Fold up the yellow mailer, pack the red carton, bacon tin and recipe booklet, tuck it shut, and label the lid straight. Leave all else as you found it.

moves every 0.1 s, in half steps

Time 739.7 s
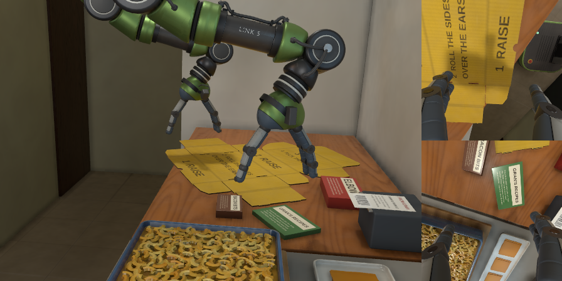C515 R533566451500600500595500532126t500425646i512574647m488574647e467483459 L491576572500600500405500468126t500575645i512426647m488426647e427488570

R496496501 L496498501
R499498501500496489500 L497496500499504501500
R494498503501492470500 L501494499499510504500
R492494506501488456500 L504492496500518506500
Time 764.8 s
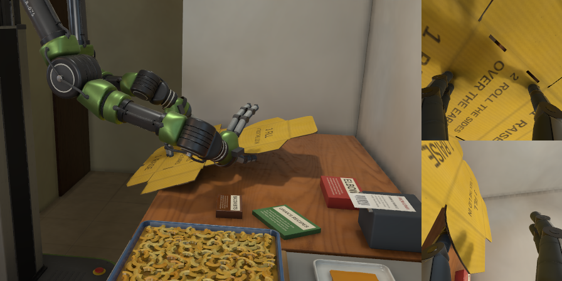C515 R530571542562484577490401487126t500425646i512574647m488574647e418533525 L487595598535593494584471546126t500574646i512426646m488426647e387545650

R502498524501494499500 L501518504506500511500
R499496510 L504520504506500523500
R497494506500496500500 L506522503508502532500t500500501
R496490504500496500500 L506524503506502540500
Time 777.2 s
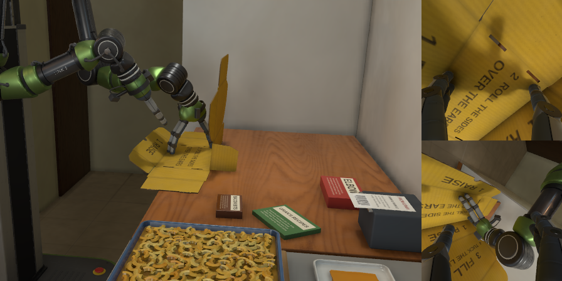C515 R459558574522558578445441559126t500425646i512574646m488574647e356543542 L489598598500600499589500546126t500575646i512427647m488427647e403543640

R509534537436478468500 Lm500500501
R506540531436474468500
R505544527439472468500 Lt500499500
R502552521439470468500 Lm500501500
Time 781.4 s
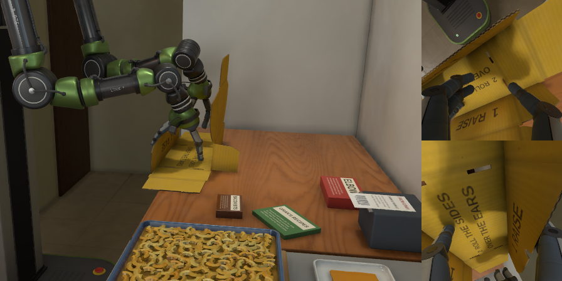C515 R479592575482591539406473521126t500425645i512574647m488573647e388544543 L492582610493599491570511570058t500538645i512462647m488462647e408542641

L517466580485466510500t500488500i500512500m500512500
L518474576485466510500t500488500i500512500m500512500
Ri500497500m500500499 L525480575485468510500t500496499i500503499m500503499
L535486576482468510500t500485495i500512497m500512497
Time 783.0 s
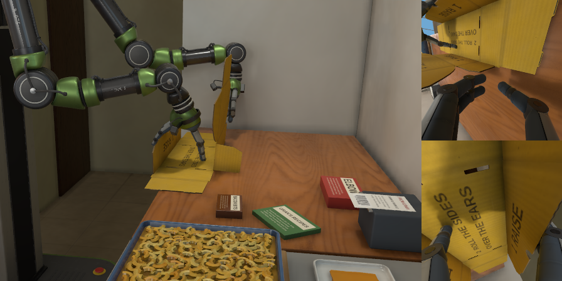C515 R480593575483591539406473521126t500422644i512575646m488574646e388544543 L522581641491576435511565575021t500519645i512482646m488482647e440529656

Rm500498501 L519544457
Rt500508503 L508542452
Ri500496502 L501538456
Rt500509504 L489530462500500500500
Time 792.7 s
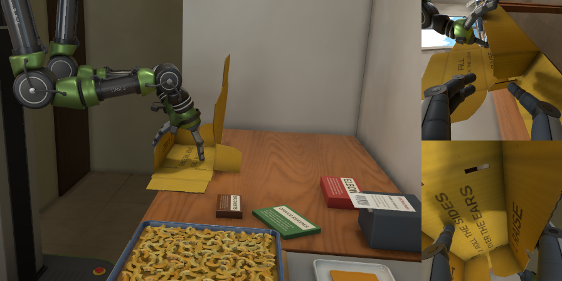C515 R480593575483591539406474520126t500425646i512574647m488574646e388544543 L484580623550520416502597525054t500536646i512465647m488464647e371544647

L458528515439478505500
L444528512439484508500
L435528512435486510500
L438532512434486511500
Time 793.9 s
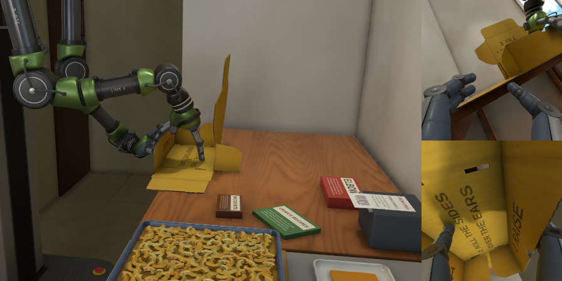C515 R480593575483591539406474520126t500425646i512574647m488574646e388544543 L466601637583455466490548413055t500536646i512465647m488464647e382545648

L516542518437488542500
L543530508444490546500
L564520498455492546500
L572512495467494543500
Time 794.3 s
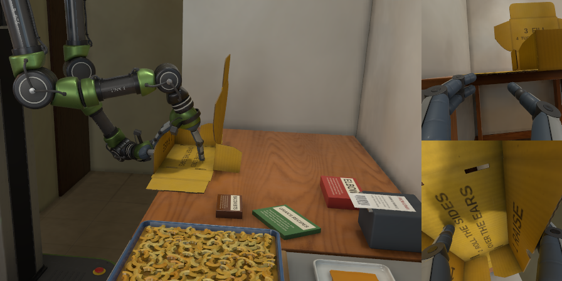C515 R480593575483591539406474520126t500425646i512574647m488574646e388544543 L472607640594470486489512401055t500536646i512465647m488464647e385545650

L558502495479498530500
L538492498493498516500
L520480500506500503500
L508472500515500496500
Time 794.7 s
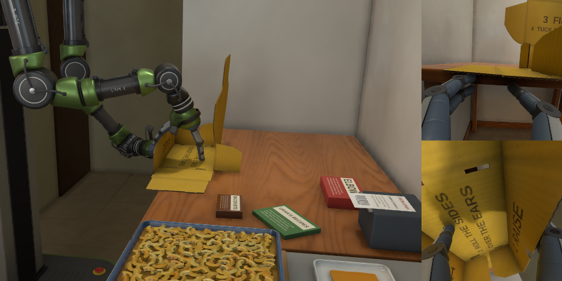C515 R480593575483591539406474520126t500425646i512574647m488574646e388544543 L480607640598481489490503401055t500536646i512465647m488464647e382545649

L503462500525502488500
L504456499535502484500
L506450494546504478500
Ri500499501 L508446491556506471500
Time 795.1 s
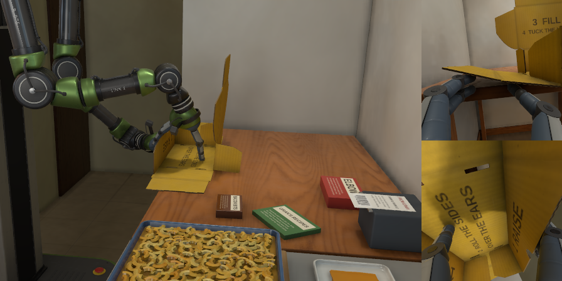C515 R480593575483591539406474520126t500425646i512574647m488574646e388544543 L480599640596476484489523403055t500536646i512465647m488465646e375544647

Rt500504502 L511442483565510468500
L512444479567514465500
L515446473569518466500
Rt500505502 L518450467570520468500
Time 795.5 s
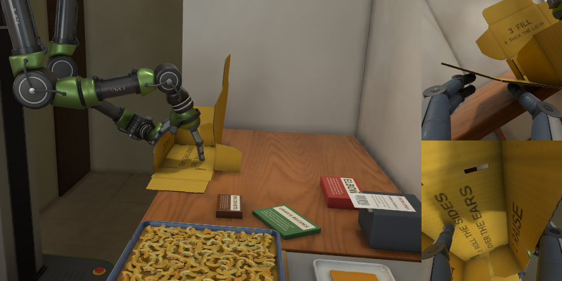C515 R479593575483591539406474520126t500425646i512575646m488574646e388544543 L482589636588467466491560420055t500536646i512464647m488464646e372544645

Ri500496502 L521454461570522471500
L521458456570524473500
L522462452570526476500
Ri500495502 L523466447572528478500t500501500
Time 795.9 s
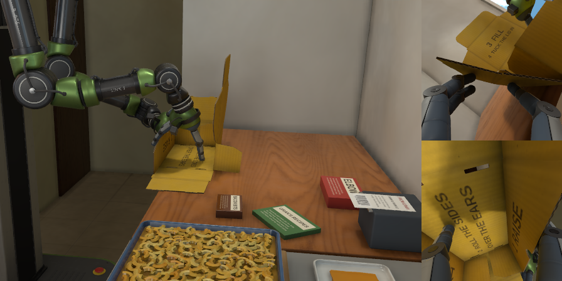C515 R480593575483591539406474520126t500425646i512575646m488574646e388544543 L484583630578472444494586449055t500536646i512464647m488464646e370543645

L523472447573528482500
L522478449573530485500
L519486457572530489500
Ri500496501 L514492466573530493500
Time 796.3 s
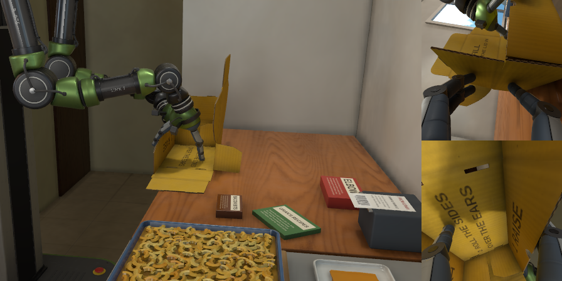C515 R480593575483591539406474520126t500425646i512574647m488574646e388544543 L488578619562498422500600497055t500537646i512464647m488464646e371544648

L509500473573528496500
L508504474574528499500
L507510476571526502500
Ri500499501 L505512474571524505500
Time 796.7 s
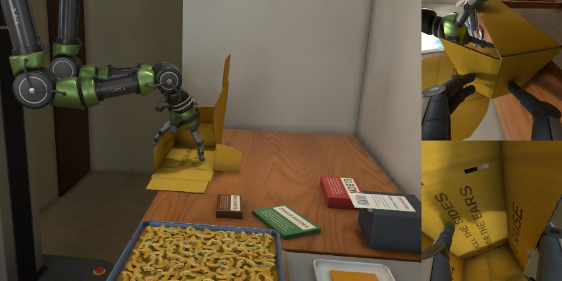C515 R480593575483591539406474520126t500425646i512572647m488574646e388544543 L489579615548532418505592539056t500537646i512463647m488464646e375544650

L504516476571522507500i500502500
Ri500499500 L502518475569520509500
L502522477568518510500i500502500
L501524479567516512500i500503500
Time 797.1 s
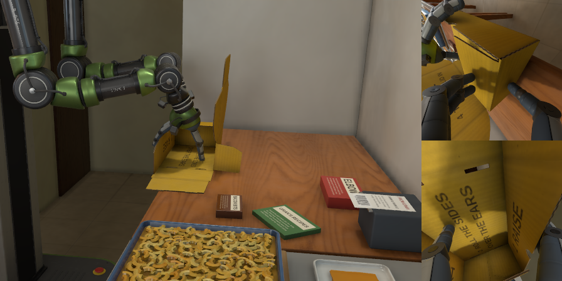C515 R480593575483591539406474520126t500425646i512572647m488574646e388544543 L489582611537565433508569572056t500537646i512463647m488464646e383545651

Rt500505501i500500501 L500526483565514513500
L500528483565512513500
L498528484562510513500
Rt500505502 L497528486560506513500
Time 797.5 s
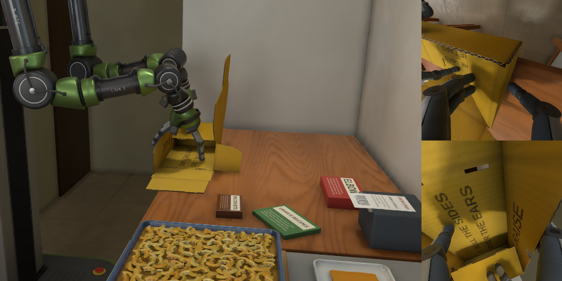C515 R480593575483591539406474520126t500425645i512576646m488574646e388544543 L489587609527588461510538592056t500537646i512464647m488464646e394545648

L498522490541504509500i500503500
Ri500495502 L499514496523502505500
Rt500505503 L500506500
Ri500495502m500500501
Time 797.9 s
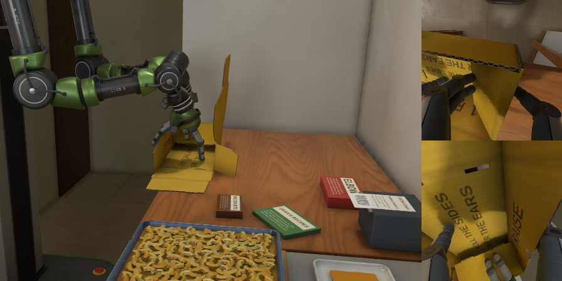C515 R480593575483591539406474520126t500425645i512576646m488574646e388544543 L488590608522595477511521597055t500537646i512465646m488464646e399544644

Ri500495502
hold
Rm500498500 Lt500497500i500501500m500503500
L500508500504500501500t500495500m500505500
L500514500510500501500t500495500i500501500
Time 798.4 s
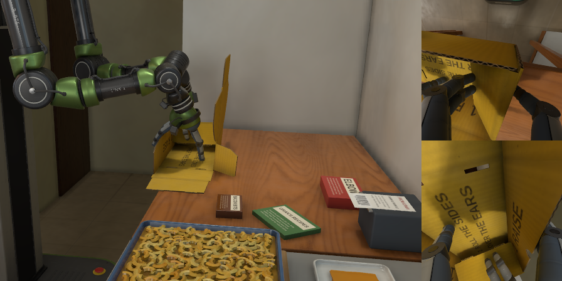C515 R480593575483591539406474520126t500425646i512574647m488574647e388544543 L488590608522595478511521597053t500535646i512464647m488467647e399544644

Rm500499500 L500518500511500503500t500500499i500501500m500505500
L500518500511502503500t500492498i500507499m500506499
Rm500501500 L500518503511502503500t500481495i500516497m500513497
Rm500501500 L499518504511502503500t500472491i500522495m500520495
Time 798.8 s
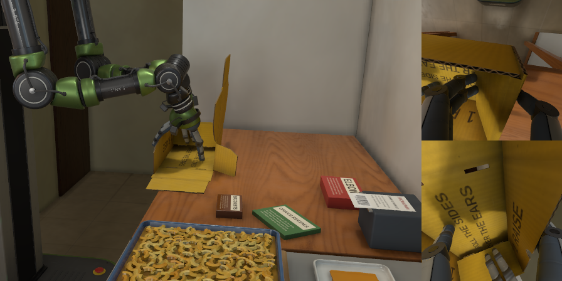C515 R480593575483591539406474520126t500425646i512574647m488573646e388544543 L488593609520597484511514598042t500530644i512470646m488472646e400544643

L500516503510500501500i500517496
R490522502502500513500 L499512499507500501500t500475491i500515496m500516495
L499508499506500500500t500477492m500513497
L499510499i500511498
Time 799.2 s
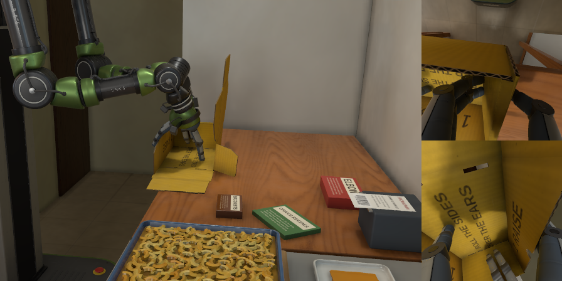C515 R479593575483591538406474521126t500424646i512573647m488574646e388544543 L488594611520597490510508599022t500521642i512481643m488482644e401544642

Rt500506502 L500510500503500500500
Ri500498501 L500510500t500479492i500512497m500514495
hold
L500510500
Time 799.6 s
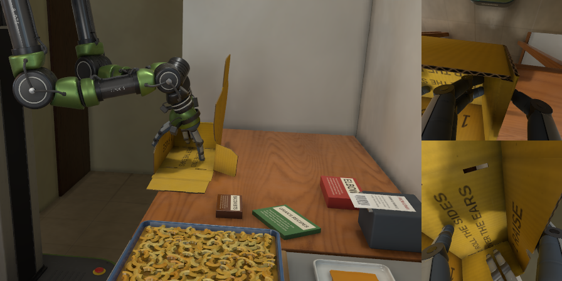C515 R479593575483591539406474520126t500424645i512574647m488574646e388544543 L488594611521597491511507599021t500519642i512481644m488482644e401544642

L500510500499500501500
hold
L499508501493500502500
Rt500507502 L499508504486500503500
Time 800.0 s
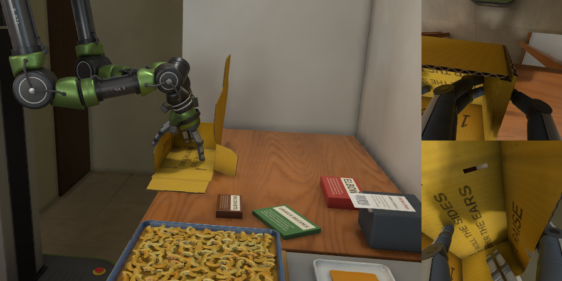C515 R479593575483591539406474520126t500424645i512574647m488574646e388544543 L488594611520597489511509599020t500519642i512481644m488482644e401544643

L500506506480500503500
Rt500507503 L500504508476500505500
Ri500498501 L502502510473500505500t500483494i500513496m500516495
L502500510472500503500t500482494i500516495m500519494
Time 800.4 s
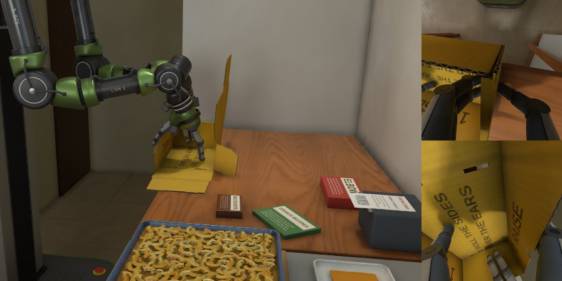C515 R480593575483591539406474520126t500425645i512574647m488574646e388544543 L488594612518595477511522597017t500515642i512481645m488481645e399544645

L500500508473500502500t500483494i500517495m500520493
L500498508479500502500i500516494m500521492
Rt500507503 L500498506486500500500t500484493i500515494m500519492
Lt500484493i500511496m500517493
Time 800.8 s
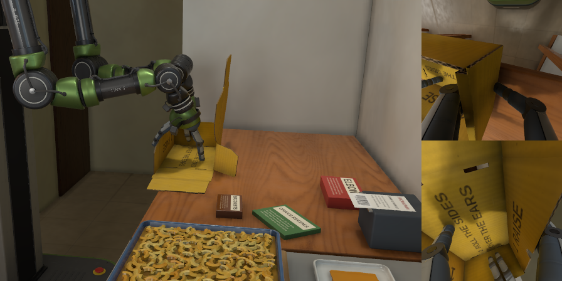C515 R480593575483591539406474521126t500425645i512574647m488574646e388544543 L488594614517592464510535593005t500510641i512489643m488488644e397545647

Ri500497501 L500498500497500500500
R490522502 Li500511496m500517493
Lt500484493m500518492
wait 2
Lt500483493i500512495m500519492
hold
Ri500499500
Rt500506502
Rm500499500 L500498497i500513494m500520490
hold
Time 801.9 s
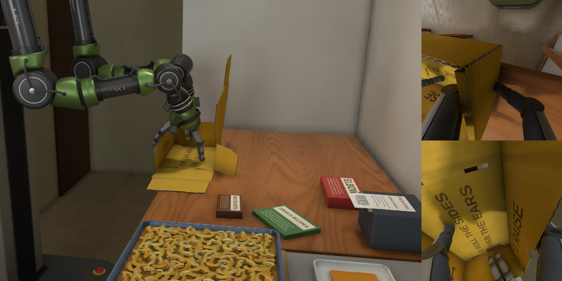C515 R480593575483591539406474521126t500425645i512573646m488574646e388544543 L488594614517591463511535593004t500510643i512489644m488489645e397545647

hold
Ri500500501 L500504497508500500500
Rm500500501 L500508494518500498500
L500512494525500497500
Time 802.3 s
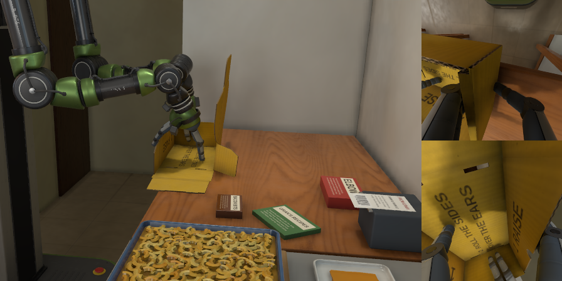C515 R480593575483591538406474521126t500425645i512576646m488575646e388544543 L488594614518593469511529595004t500510643i512489644m488489645e397544647

L500516494528498497500
Rt500506503 L500520494528498497500
Ri500497501 L500522494527500498500
Rm500498500 L500522494520500500500t500481490m500516493
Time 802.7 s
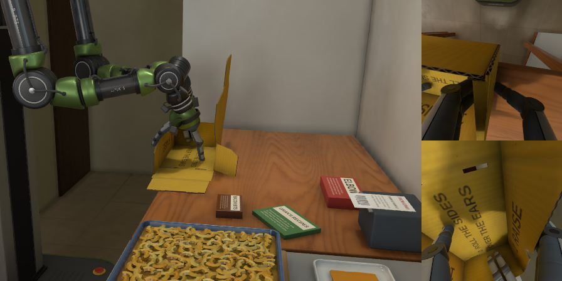C515 R479593575483591539406474520126t500424645i512574647m488575647e388544543 L488595613521597484511513598003t500510642i512490643m488490644e399544645

Ri500497501
Rt500507503
Rt500507503
Rm500501500
R492520500t500508501i500499500m500496500 Lt500486493i500510496m500512495
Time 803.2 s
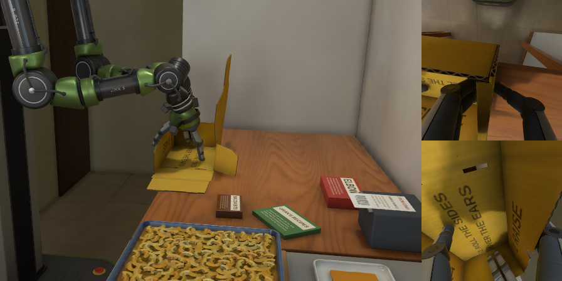C515 R479593575483591538406474521126t500424645i512573647m488573647e388544543 L488595614521597487511511599003t500510642i512490643m488489644e400544644

R492514500503498514500t500514500i500501500m500488500 L500516497t500495498i500503499m500504499
R490506499503496514500t500513501 L501512499t500501500i500499500m500499500
R487494499t500516501m500490499 L500504500t500502500i500498500m500498500
R484482499502496513500t500516501m500505499 L500490500t500503500i500497500m500497500
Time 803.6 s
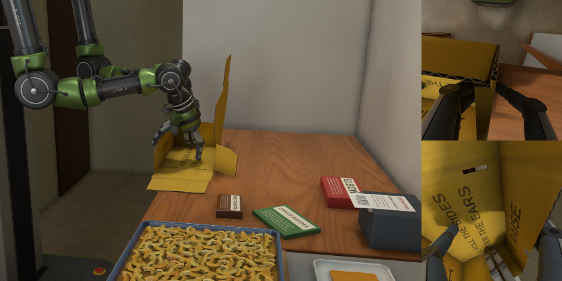C515 R479592575480590539406471519118t500433645i512575646m488561647e388544543 L489596613520597487511511599007t500512642i512488644m488488645e400544644

R484466499502496510500t500514501m500507500 L499476501497500500500t500503500i500496500m500496500
R487450499500494506500t500513501m500507500 L497470503t500515502i500486502m500486501
R484440499497496503500t500513500 L499466504t500524503i500478502m500478501
R480434500496498499500t500512500 L501460504t500529503i500472502m500472501
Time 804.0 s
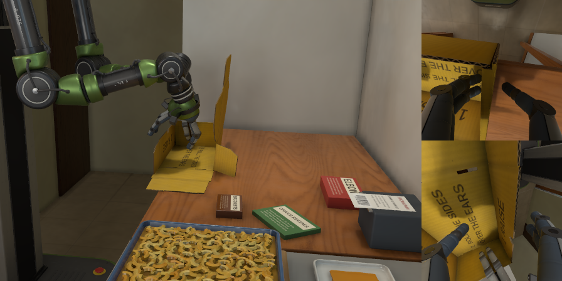C515 R476584575476589538407468516101t500453646i512574647m488568647e389544543 L489591614520597486511512599043t500531645i512471646m488471646e400544644

R479432499494500497500t500511500 L506450503500502500500t500529502i500470501m500471501
R479432499491502497500t500512500 L506442503500504500500t500528500i500470500m500472500
R480438497493502499500t500512500 L506436503497506500500t500527500i500476501m500472500
R484444496492502500500t500512500 L507436504497508500500t500519500i500482500m500483500
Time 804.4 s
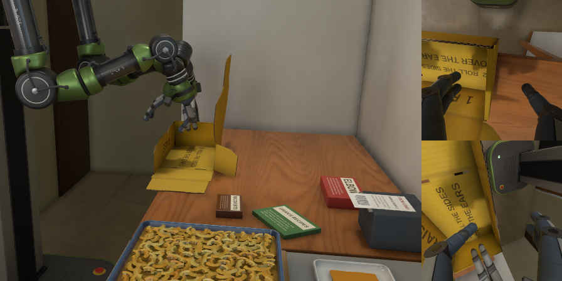C515 R473572574478591534406470519087t500467646i512574647m488568647e388544543 L490581614519597485513513598114t500566646i512436647m488435647e402544643

R491456489493502502500t500512500 L508440500497510500500t500511500i500488500m500488500
R500464480493506504500t500506500i500499500m500499500 L508448497499510501500t500506499i500493499m500494499
R505474466497514509500t500509497i500488503m500488502 L507458493499514501500
R512480453499522513500t500503500i500497500m500497500 L505468489497518503500
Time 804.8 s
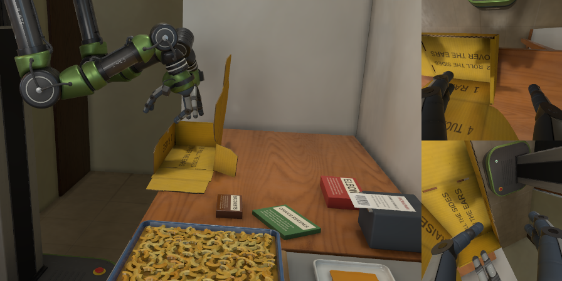C515 R473566570477592532408468524070t500479644i512568648m488562648e391544544 L492572614517597482520514597126t500575645i512427647m488427646e405543642

R517486436502532516500t500504501i500491499m500491500 L504474482494526503500i500499500m500499500
R520490425502538518500t500501501i500493498m500491499 L502478475493534504500
R520494416503542520500i500491498m500490499 L500480469492542506500
R517498413505546521500i500490500m500489500 L497482463490548507500
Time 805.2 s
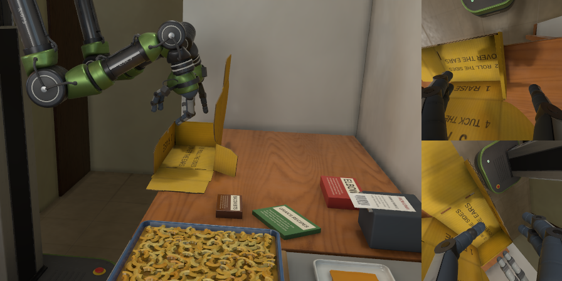C515 R477565558475588539420458543058t500480645i512559647m488552647e397543542 L492568609510596475539519590126t500575645i512426647m488426646e407543641

R516504415506548520500i500488500m500488500 L494482460490552507500
R513506418506552517500i500488500m500488500 L492482459490556507500
R511510422506556517500i500489500m500488500 L489484462490554507500
R514512425506560517500i500488500m500488500 L488488466490552507500
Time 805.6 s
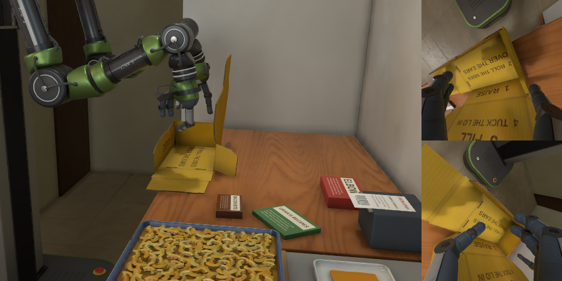C515 R480566543479584551443448563044t500480645i512545647m488538647e401542538 L491566602496595469565526572126t500575645i512426647m488426646e409542640

R520516428507564515500i500488500m500488500 L485492469493548507500
R524516429507568513500i500488500m500488500 L485494472494546506500
R529518433510570510500i500488500m500488500 L481496473496544504500
R533518437510570507500i500488500m500489500 L480498475494542503500
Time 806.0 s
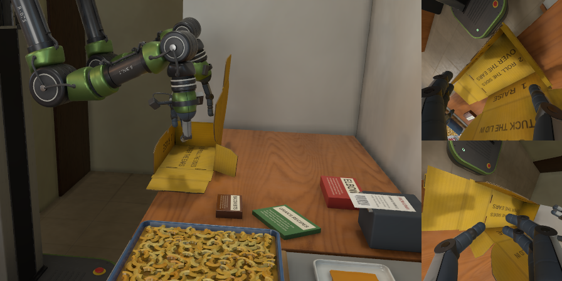C515 R485569531496579561477440577030t500480645i512530647m488524647e403541534 L488565597484594469581531550126t500575645i512426647m488426646e411541639

R539522443511566505500i500488500m500495500 L477502475496544504500
R544522448511560503500t500506499i500496499m500496499 L476504474496546504500
R550522460513548498500t500515494i500491497m500489496 L476508474497546503500
R555520472513534496500t500501500i500498500m500498500 L476510476497544503500
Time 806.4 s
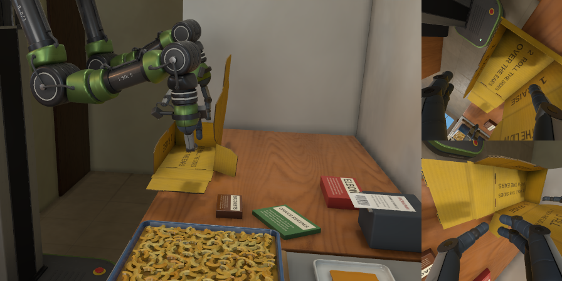C515 R494573523516575565504434575011t500489642i512520645m488515645e406539530 L484566592474593473591533526126t500575645i512426647m488426646e411541639

R561520486513522493500t500494502i500497501 L477512481497540503500
R568520496513512493500m500504502 L480514483494536503500
R576518502513508493500 L483516489494528503500
R581520506511506491500 L484520493494520503500
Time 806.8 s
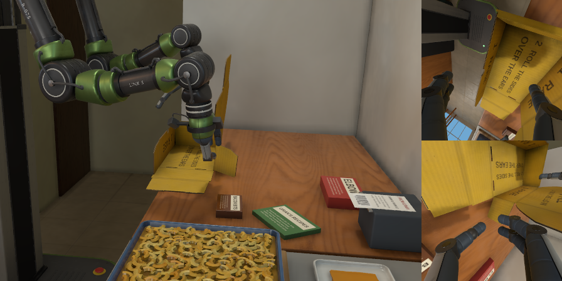C515 R506576522524568569507428569020t500481646i512519647m488518647e412537527 L481568589467591477593535506126t500575645i512426647m488426646e411541638

R581520509510506493500 L489526497493514504500
R575522512508506494500 L492532500492510506500
R565522513508506494500 L492542503492506506500
R554526513506504494500 L492550503493506504500
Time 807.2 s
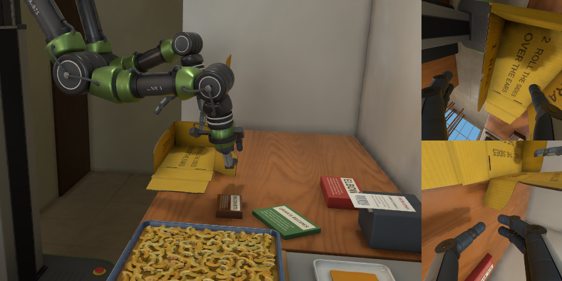C515 R519580524529563572507424564021t500481646i512519647m488518647e422531524 L479574589462589475592538499126t500575645i512426647m488426646e410542639

R543528516504504496500 L492556503494504506500
R534528519503502497500 L492556503
R529530525503502497500 L492556503
R525530529503502497500 L492556503
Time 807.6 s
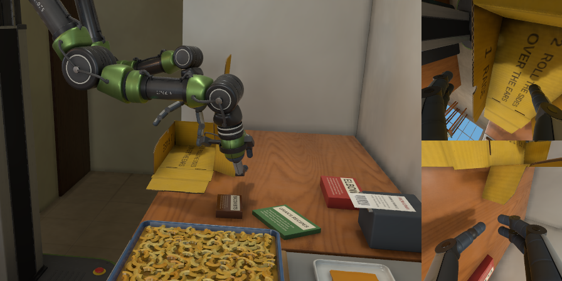C515 R526586527531561573506422562021t500481646i512519647m488518647e427528524 L478584589460588474591541497126t500575645i512426647m488426646e407542641

R523528534 L493550502499500499500
R519524535501502499500 L496542501
R516518535 L496532501
R510512532 L499524501
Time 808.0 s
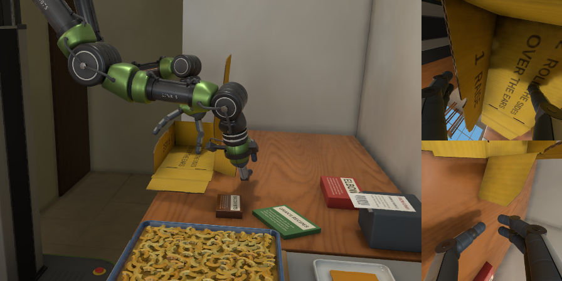C515 R529590533532560573506421562021t500481646i512519647m488518647e431526525 L478590589462589473592539496126t500573646i512426647m488426646e406543642

R507506521501500499500
R503504511 Lt500503499
L496520501t500504499
Lt500505498
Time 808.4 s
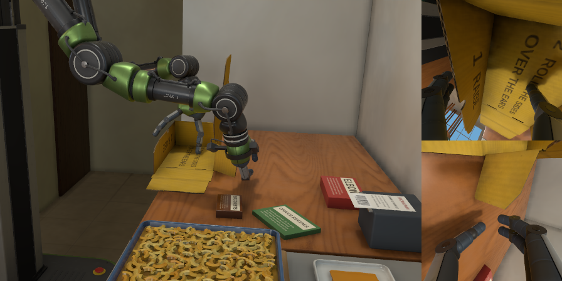C515 R530591535532559574506421561021t500481646i512519647m488518647e432525526 L478591589465590473593536496126t500571647i512426647m488426646e404543642

L493518502t500507498
Lt500508497
Lt500509497
Lt500509496
R501500499 Lt500509496
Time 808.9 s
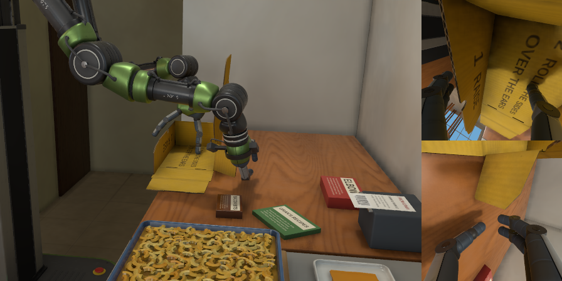C515 R530591535532559574506421561021t500481646i512519647m488518647e432525526 L478591589465590473594535497126t500572647i512426647m488426646e404543642

Lt500509495
Lt500510495
R500500500
Lt500511495
hold
R497500514 Lt500512495
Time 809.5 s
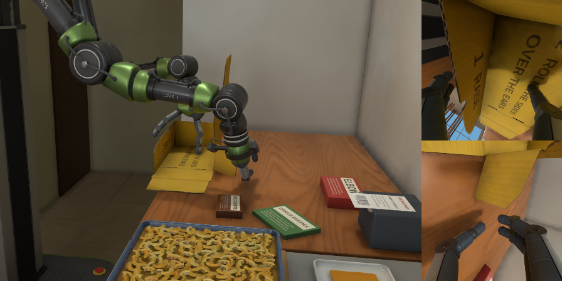C515 R530591535532559574506421561021t500481646i512519647m488518647e432525526 L478591589465590473593535497126t500573646i512426647m488426646e404543642

R493500535
R485500550 Lt500512494
R475500548 Lt500513494
R464500537500498503500
